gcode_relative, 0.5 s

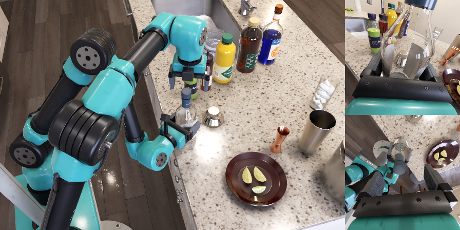R 574 59 327, 0 1 -100, 86 -51 0, 94. L 568 65 137, 87 50 1, 50 -87 0, 78. Camera 302 -551 989, 21 60 -77, 93 -37 -4

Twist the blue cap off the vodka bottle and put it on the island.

T1 G91 G1 X-7.1 Y2.2 Z-21.1 A0.0 B0.0 C-0.1 S54.0
T2 G91 G1 X0.0 Y0.1 Z0.0 A0.0 B0.0 C0.0 S67.9
